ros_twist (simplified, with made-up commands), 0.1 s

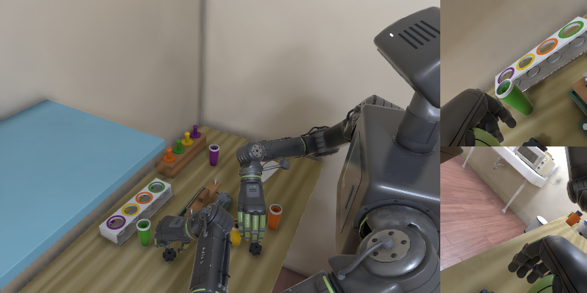R 275 -83 81, -12 25 -96, -28 92 27, 49, tips 15 15 124, 21 78 126, 4 79 125, -13 79 122, -27 80 109. L 491 24 62, 17 -2 -98, -98 12 -17, 30, tips 15 -16 124, 15 -78 125, 6 -44 74, -10 -40 66, -22 -39 60. Base. Camera 217 567 817, 22 -79 -58, -95 -30 5

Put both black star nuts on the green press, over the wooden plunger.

right_twist: {linear: {x: -0.016, y: 0.007, z: -0.051}, angular: {x: -0.19, y: -0.18, z: 0.49}}
right_gripper: {position: 0.049}
right_thumb: {thumb_x: 0.000, thumb_y: 0.000, thumb_z: 0.000}
right_index: {index_x: 0.000, index_y: 0.000, index_z: 0.000}
right_middle: {middle_x: 0.000, middle_y: 0.000, middle_z: 0.000}
right_ring: {ring_x: 0.000, ring_y: 0.000, ring_z: 0.000}
right_little: {little_x: 0.000, little_y: 0.000, little_z: 0.000}
left_twist: {linear: {x: 0.000, y: 0.000, z: 0.000}, angular: {x: 0.00, y: 0.00, z: 0.00}}
left_gripper: {position: 0.030}
left_thumb: {thumb_x: 0.000, thumb_y: 0.000, thumb_z: 0.000}
left_index: {index_x: 0.000, index_y: 0.000, index_z: 0.000}
left_middle: {middle_x: 0.000, middle_y: 0.000, middle_z: 0.000}
left_ring: {ring_x: 0.000, ring_y: 0.000, ring_z: 0.000}
left_little: {little_x: 0.000, little_y: 0.000, little_z: 0.000}
cmd_vel: {linear: {x: 0.000, y: 0.000}, angular: {z: 0.00}}
